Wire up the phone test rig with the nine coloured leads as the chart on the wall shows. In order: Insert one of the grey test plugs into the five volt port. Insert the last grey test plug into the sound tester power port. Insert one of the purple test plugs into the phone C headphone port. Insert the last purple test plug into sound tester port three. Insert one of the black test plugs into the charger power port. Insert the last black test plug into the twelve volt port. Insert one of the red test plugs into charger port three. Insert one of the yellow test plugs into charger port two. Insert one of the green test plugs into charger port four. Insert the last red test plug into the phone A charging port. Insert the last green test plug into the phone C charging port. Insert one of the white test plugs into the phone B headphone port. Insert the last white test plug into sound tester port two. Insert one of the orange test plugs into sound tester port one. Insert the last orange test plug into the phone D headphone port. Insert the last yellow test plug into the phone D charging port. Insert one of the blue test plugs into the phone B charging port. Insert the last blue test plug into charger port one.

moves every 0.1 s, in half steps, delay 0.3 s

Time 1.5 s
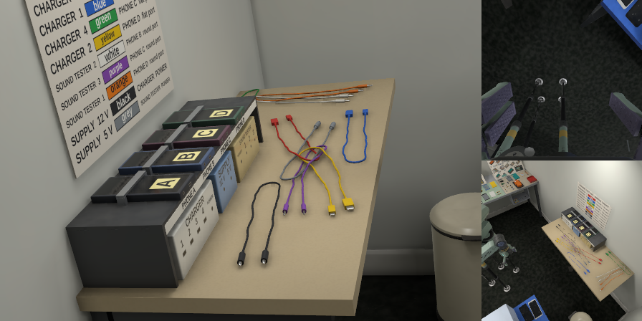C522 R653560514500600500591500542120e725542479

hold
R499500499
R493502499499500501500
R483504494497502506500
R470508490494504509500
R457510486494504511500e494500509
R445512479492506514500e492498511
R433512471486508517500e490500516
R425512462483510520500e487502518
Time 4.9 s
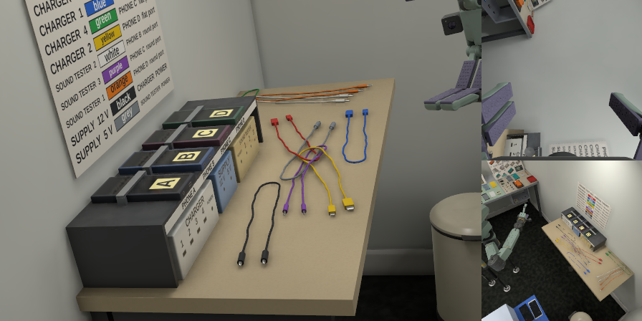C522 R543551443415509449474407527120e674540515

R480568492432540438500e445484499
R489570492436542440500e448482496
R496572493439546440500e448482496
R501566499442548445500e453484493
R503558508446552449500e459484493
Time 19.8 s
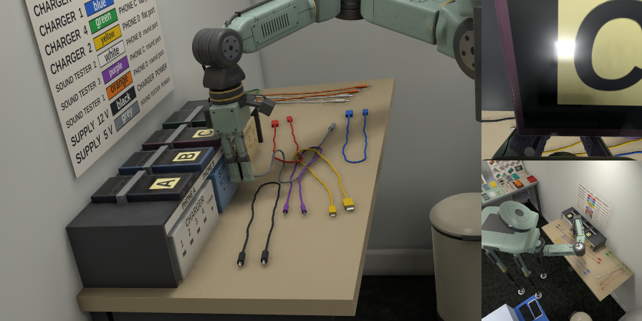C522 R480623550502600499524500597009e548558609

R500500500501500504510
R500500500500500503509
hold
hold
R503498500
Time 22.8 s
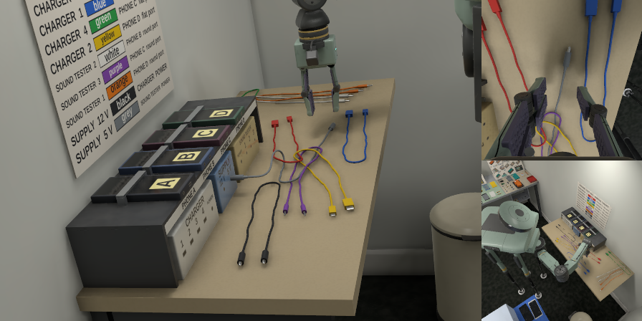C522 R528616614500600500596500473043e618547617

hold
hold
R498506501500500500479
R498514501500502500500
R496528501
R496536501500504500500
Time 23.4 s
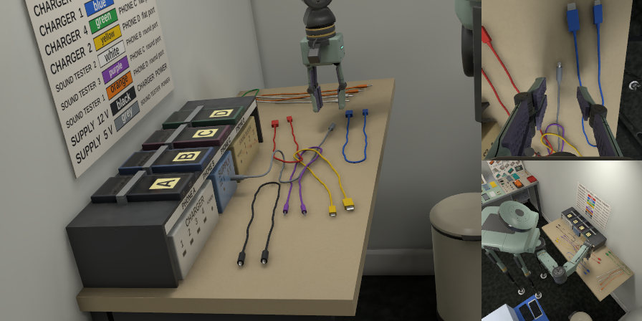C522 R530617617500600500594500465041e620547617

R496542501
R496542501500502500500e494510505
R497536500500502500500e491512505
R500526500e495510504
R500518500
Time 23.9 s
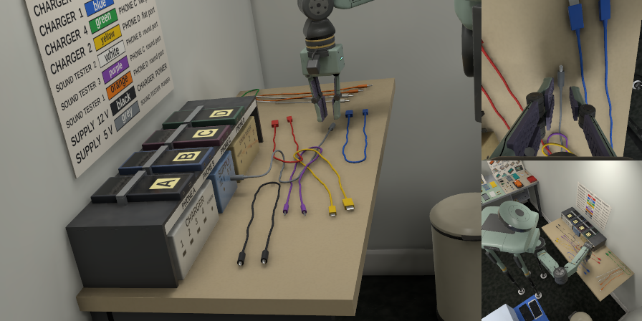C522 R529625617500600500593500463022e618551619

R500512500
R500504500
R500502500500500500490
R500502500500500500490
R500502500500500500480
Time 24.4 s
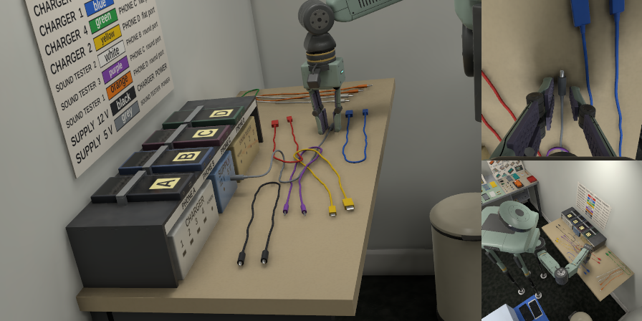C522 R529630617500600500593500462022e618553619

hold
hold
hold
hold
hold
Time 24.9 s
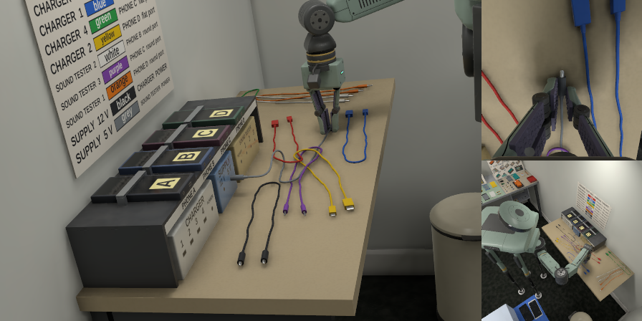C522 R528630617500600500593500462010e618553619

hold
R500492500
R500480500500498500500
R499462498500494500500
R499450496500486500500
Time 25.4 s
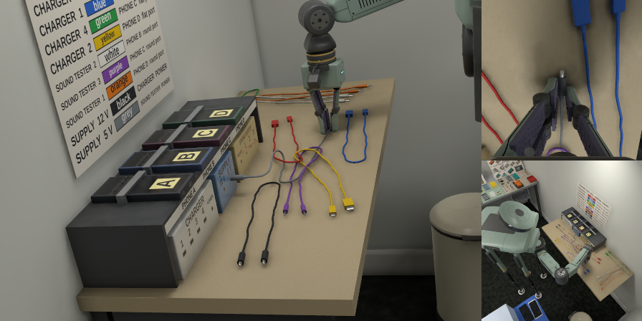C522 R529630617500600500593500462010e618553619

R490446485500472500500
R480452473500458500500e480480498
R466466453499446498500
R459480438499438498500
R454494426500434500500
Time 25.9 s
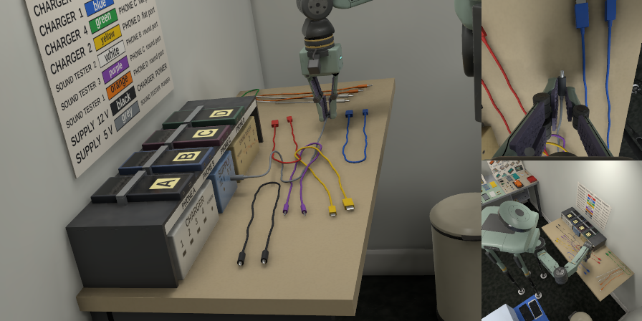C522 R527619615499600500597501476010e617549618

R452500421500434500500e435506510
R457500418500436500500e435504507
R462500414498434501500e436506504
R466500413498434501500
R465500415500434500500
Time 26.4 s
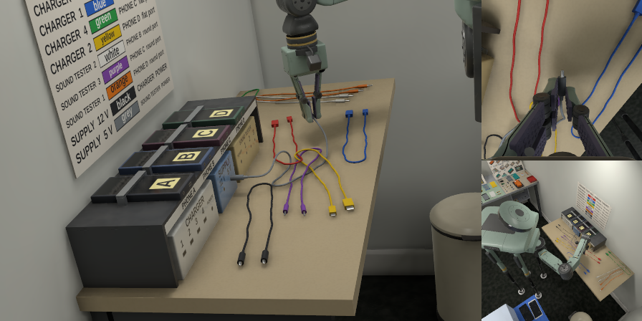C522 R516616598500600500595500531010e602549621

R457498421500434500500
R448498432500436500500e414508491
R440500441497440500500e413508487
R439504455498446501500
R443512472498458501500
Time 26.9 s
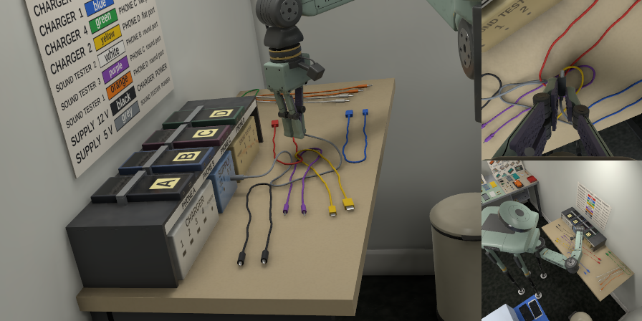C522 R505615575500600500556500583010e582552621

R452520486500472500500
R465526496
R477528501500496503500
R487522503
R491514502
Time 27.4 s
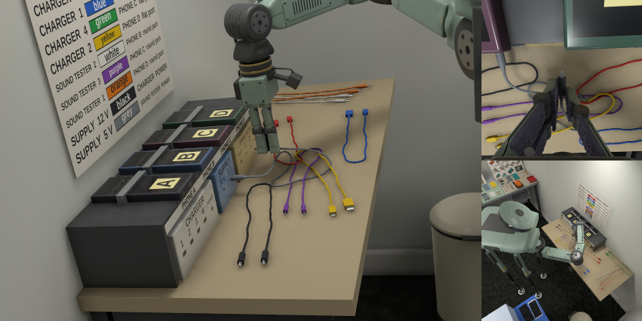C522 R492618568501600500527500596010e566556617

R496506501
hold
hold
hold
hold
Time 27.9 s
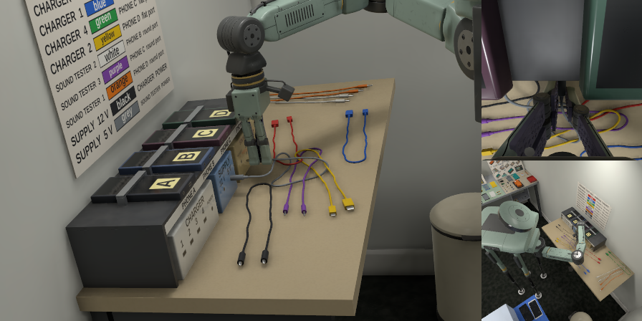C522 R489623568500600499526501596009e565558618

hold
hold
R500502500
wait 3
R499498498502498499500
R496498498502494499500
R490500501
R487500503
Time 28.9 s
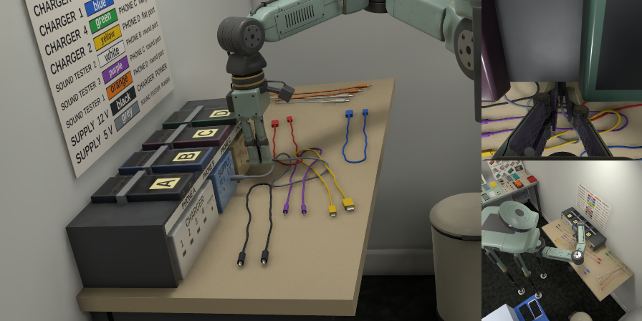C522 R489623568500600500526501596010e565558617

R487500503
R490500503e495494497
R490500503
R485500504
R481500505
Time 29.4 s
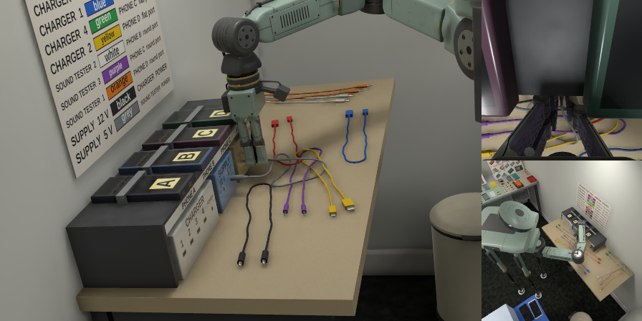C522 R487623569501600500524500597009e563558617

R478500505
hold
hold
R490500503
hold
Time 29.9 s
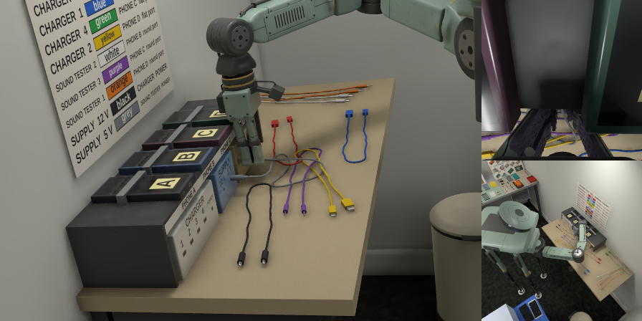C522 R484623569502600500524500597010e561558616

hold
R496500501
R499500498501500504510
R500498500500500503509
hold
R500500500
R502500499
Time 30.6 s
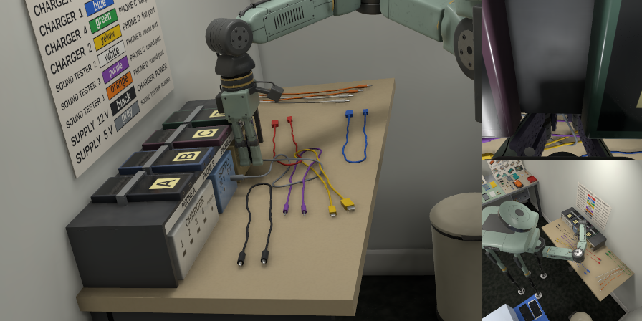C522 R484623569500600500524500597015e561558616

R502494499
R503486497500500500523
R508478494500492500500
R514474486500482500500
R519474473500466500500e504488499
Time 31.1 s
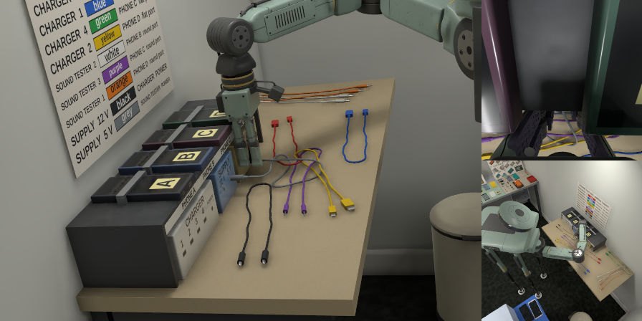C522 R484622569500600500524500597019e562558616

R523480462500450500500e502490499
R523488449500436500500e488500495
R518496441500428500500e478508492
R516502435499424498500e468510487
R513502434499426498500
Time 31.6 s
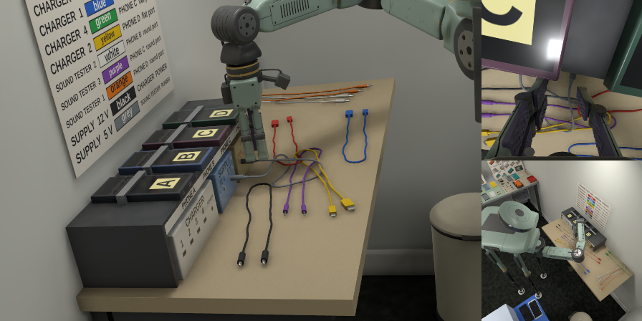C522 R489616563500600500495500600042e562556616

R514500433500424500500
R516500435500426500500
R518500435500424500500e463508481
R518500435499424498500e464502478
R518502443499432498500
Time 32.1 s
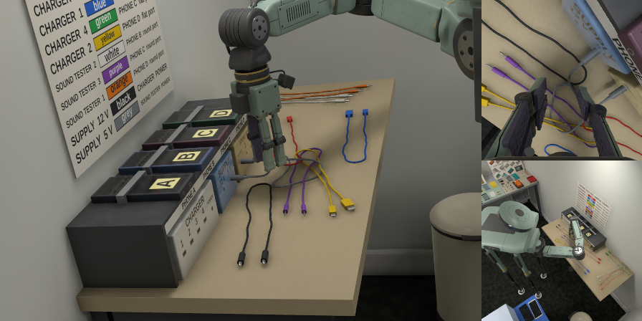C522 R493616546500600500434500575042e553559612

R514504454500444500500
R510504468500460500500
R507504481500474500500
R504502492500486500500
R500502497
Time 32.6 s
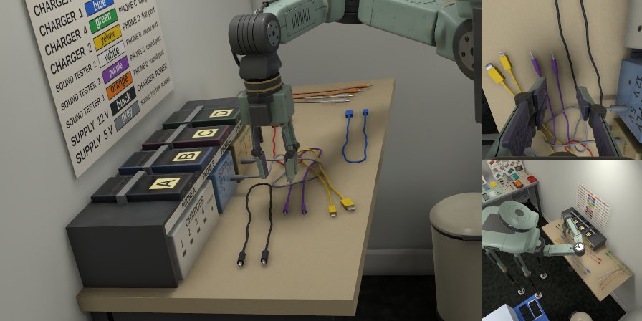C522 R498616531500600500402500522042e545561607

hold
hold
R498506501499500498477
R500514500
R500526500
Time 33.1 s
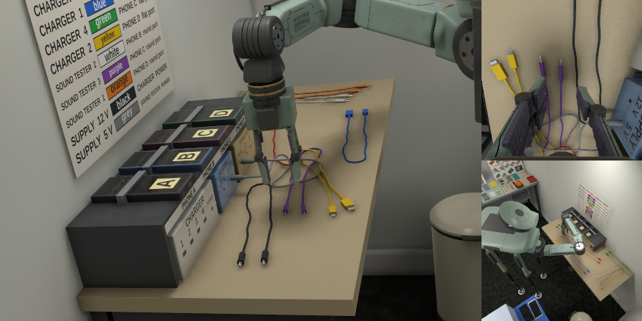C522 R498617530500600500401500516042e544562607

R503536500
R502542499e500514503
R500542500
R500534500
R500526500
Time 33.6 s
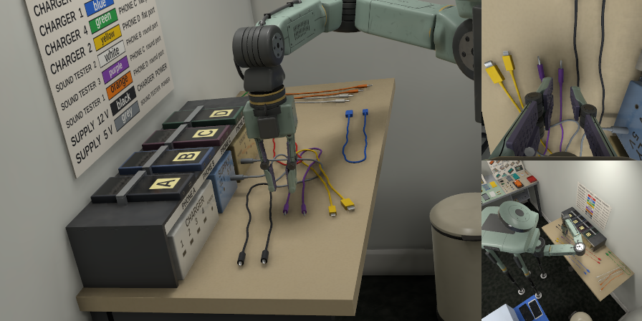C522 R498624530501600500401501516019e544565607

R500518500
R500512500
hold
R500502500501500502482
hold
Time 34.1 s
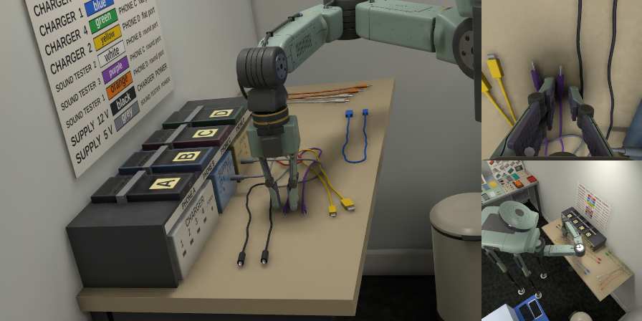C522 R498630530501600500401501516019e544568608

R500502500500500500500
hold
hold
hold
hold
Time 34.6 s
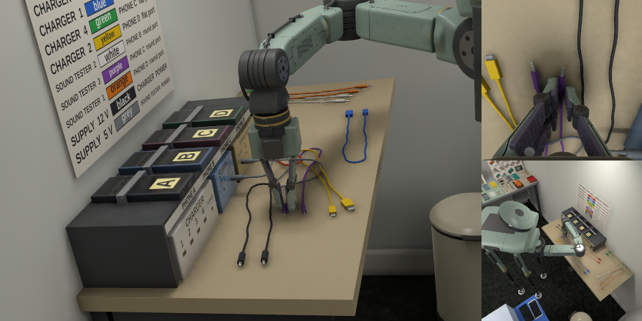C522 R498630530500600500401500516008e544568608

hold
hold
R500492500
R500482500500502500500
R500466500500508500500
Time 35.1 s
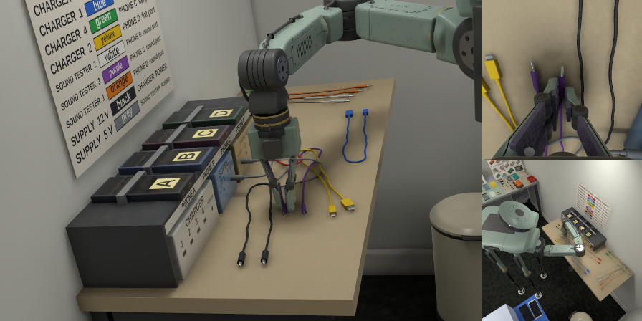C522 R498630530500600500401500516007e544568608

R500452500500516500500
R498448504500532500500e506464498
R495448509500548500500
R491454518500562500500
R487460524499572498500
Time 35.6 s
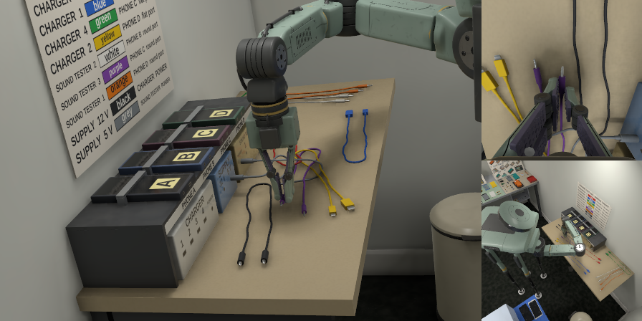C522 R498623530500600500403500524007e545563607

R485464528499576498500e518464503
R483462530500574500500
R483456527501574502500
R483452527500578500500
R485452528500576500500e519458497
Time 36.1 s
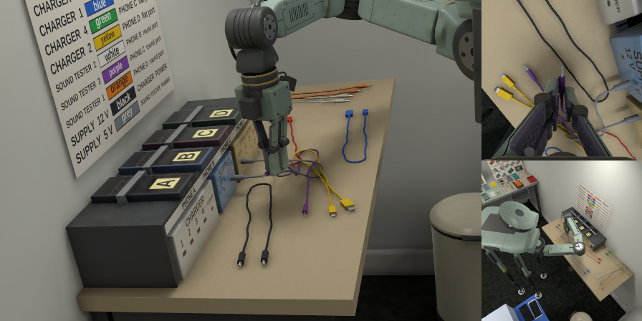C522 R495610536500600500438500578007e549554608

R485454528500576500500e522450495
R485460526500570500500
R482470523500562500500
R480486520500546500500e497498497
R479504515500530500500e487526503
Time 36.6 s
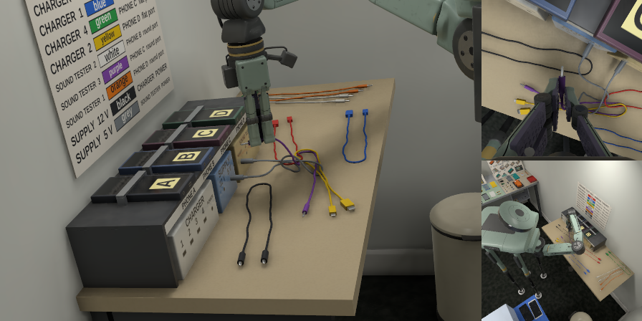C522 R491598543500600500501500600007e554544608

R481520508500516500500e481534503
R482526507e487520500
R487522503e492510499
R491514502
R496508501
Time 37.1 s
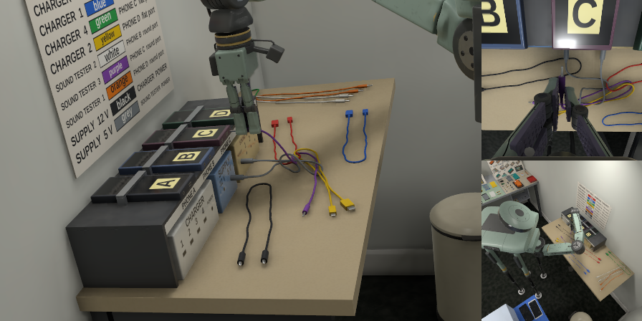C522 R486599546500600499526501596007e552547608

hold
hold
hold
R498498501500498500500
R497498503500496500500
R493500504
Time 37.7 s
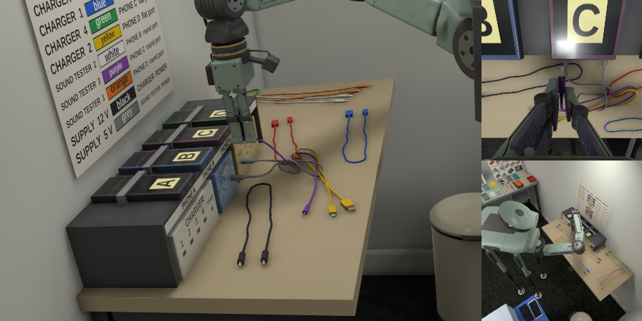C522 R484602547500600499526501597007e551548608

R491500502
R491500502
R491500502
R488500505
R487500503
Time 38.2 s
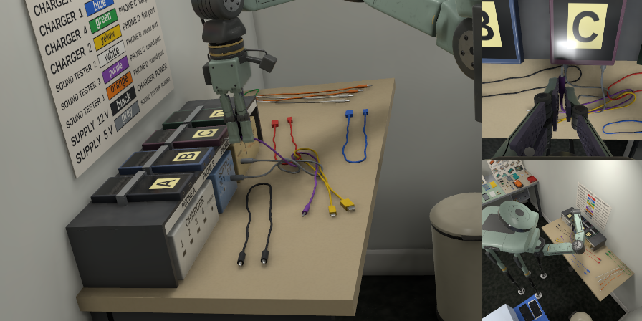C522 R483601548500600499524501597007e550549607

R484498506
R482498507
R484498506
R481500505
R481500505
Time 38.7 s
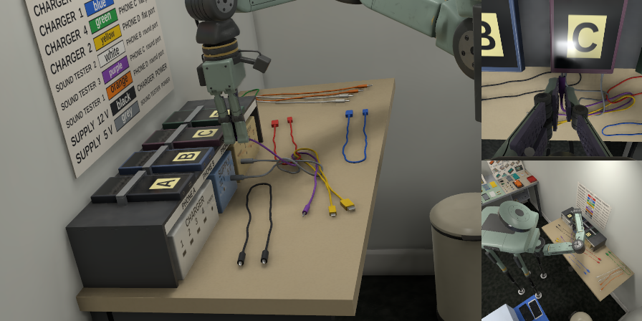C522 R480602548501600499524501597007e548549607

hold
hold
R494498502
R500498500501500504510
R500498500503500503509
R503498500501500502500
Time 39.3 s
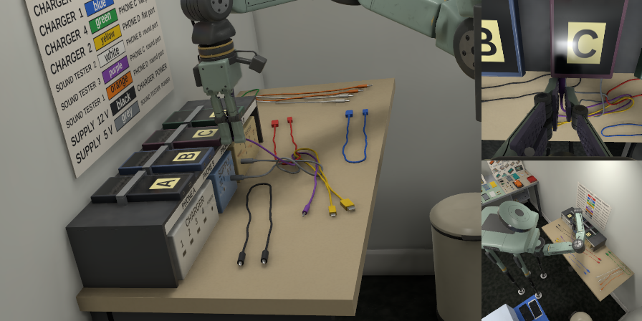C522 R479602549501600499524500597007e548550606

hold
hold
R500494500
R503486497500498500526
R514478491500490500500
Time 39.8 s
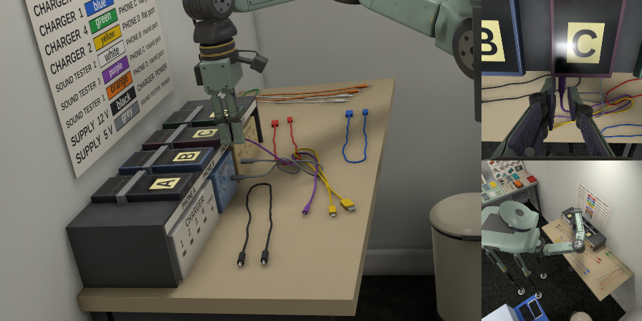C522 R479601549500600500524500597017e548549606

R527474482500480500500
R545476467500462500500e510490502
R558482454500446500500e507494502
R570490444500434500500e501504502
R578498434499424498500e494510500
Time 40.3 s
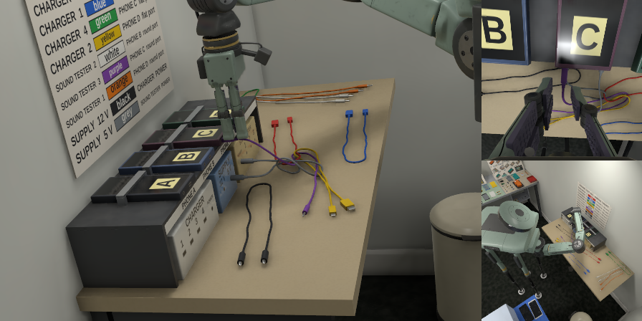C522 R485596545500600500509500600038e550547607

R575510437500420497500
R566522445500420497500
R549546459499422498500
R534566472499422498500
R515578487499428498500e485562504
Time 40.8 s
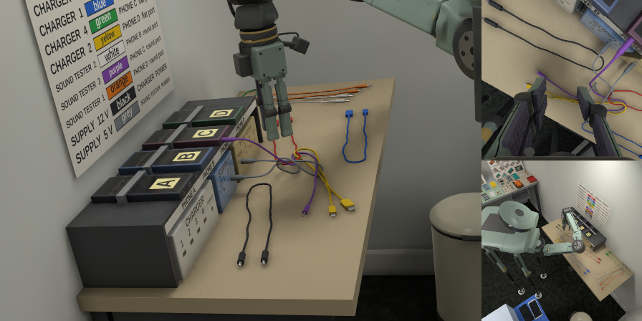C522 R501596531500600500452499588043e548551607

R506574495500440500500e493550504
R502556499500456500500
R500538500500472500500
R500518500500486500500
R500506500
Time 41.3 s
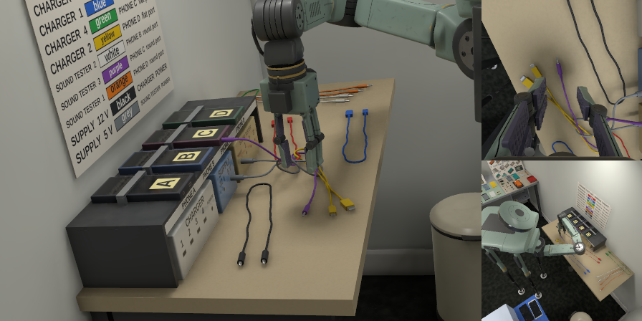C522 R508613526500600500410500543043e545565608

hold
hold
R500506500500500500477
R500514500
R502526499500498500500
R502534499
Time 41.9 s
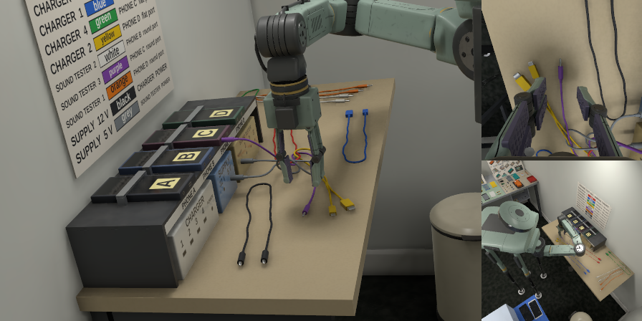C522 R507617526500600500406500535041e544567608

R500542500500496500500
R500542500
R500536500
R502526499
R502516499
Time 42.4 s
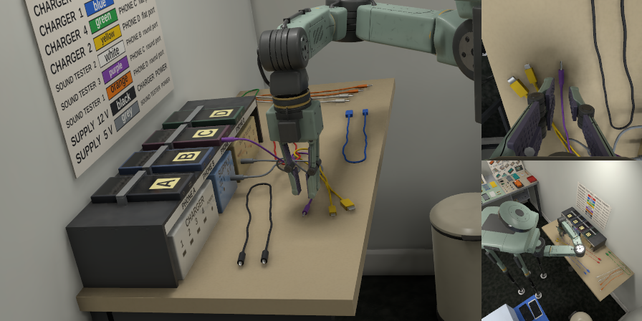C522 R508625526500600500405500533020e544572608

R500510500
hold
R500502500500500500481
hold
hold
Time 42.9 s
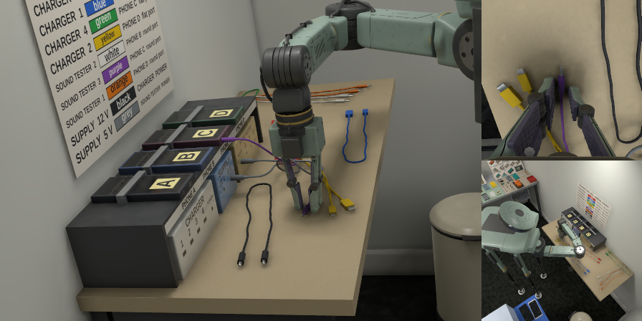C522 R508630526500600500405500532020e544574608

hold
hold
hold
hold
hold
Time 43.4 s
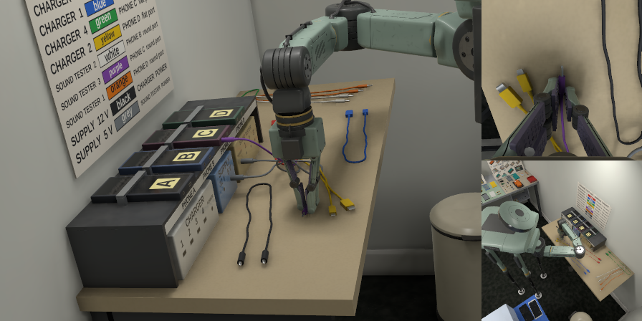C522 R508630526500600500405500532008e544574608

R500498500
R500492500e501490502
R500480500e501484502
R500462500500504500500e501478502
R500442500500510500500e500470500
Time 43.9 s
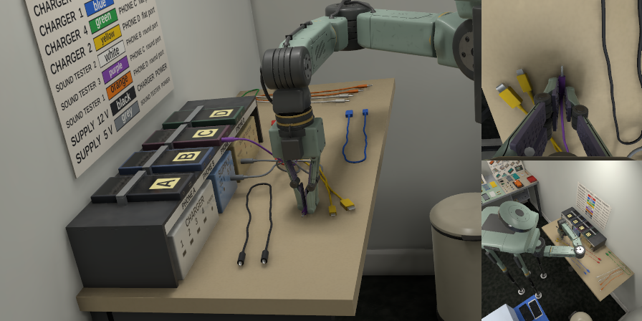C522 R508630526500600500405500532008e544574608

R500422500500520500500e502458499
R500410503500528500500e503446495
R499404511499536498500e513444500
R498406525500542497500e525438505
R496424545502546499500e551424514
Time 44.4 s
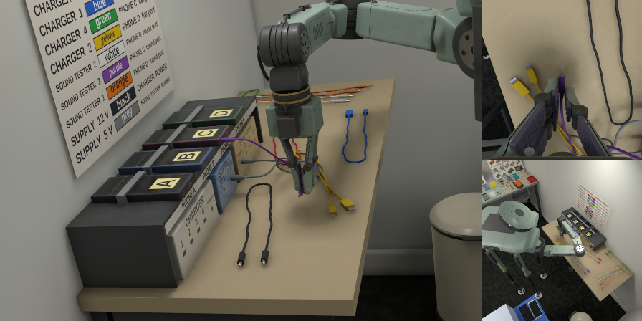C522 R508616526499600500409499542008e545564608

R496442566500548500500e572432523
R494466586500548500500e577468532
R491482599500546500500e576494535
R494494605500546500500e577502532
R498498606500546500500e576504528
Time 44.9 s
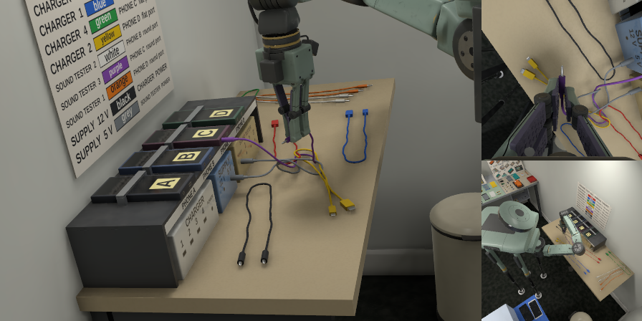C522 R507596539500600500435500576008e558550612

R504502604502546499500e573506525
R508506603502546499500e572506520
R511518598503546500500e569508517
R511532588503544500500e560516515
R503550581500546500500e546522511
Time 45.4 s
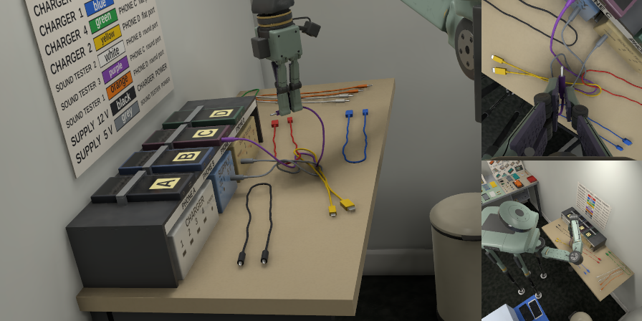C522 R506595564500600499467501594008e578551620

R491562576500546500500e532526510
R480568569501542502500e514526507
R472564560503536500500
R469556547501528502500
R469548534501520502500
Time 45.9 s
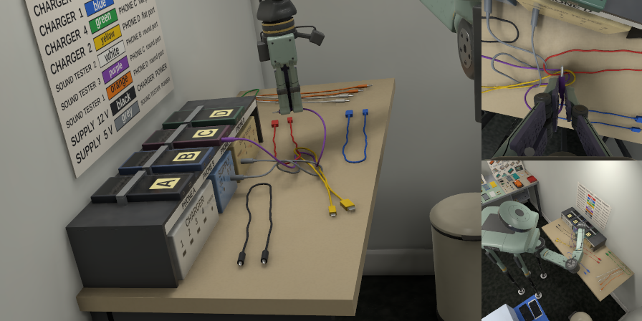C522 R507607586500600499508501600008e589557623

R473540520
R478532508
R484522503
R490514501
R496506501
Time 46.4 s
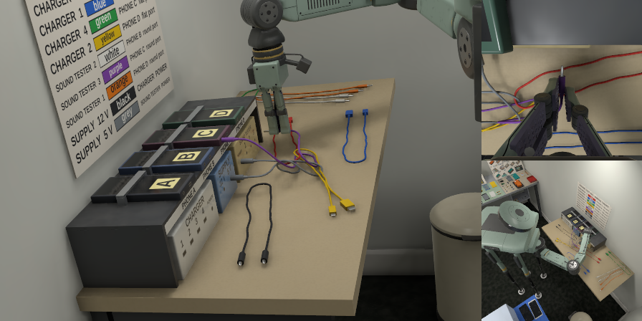C522 R500620596500600500526500596008e585563623

hold
hold
R500498500
R496498501
R491498502
R487500503
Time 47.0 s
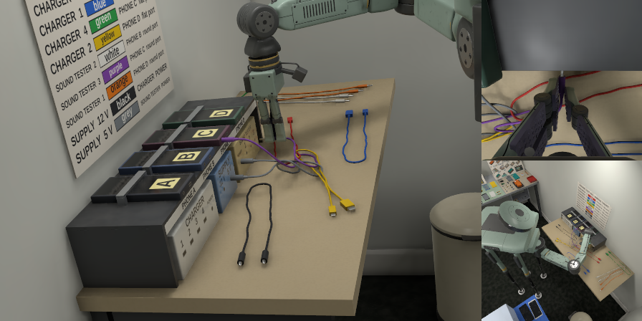C522 R498622596500600500526500597008e584564623

R487500503e490494498
R488500502
R490500503
R487500503
R484500506
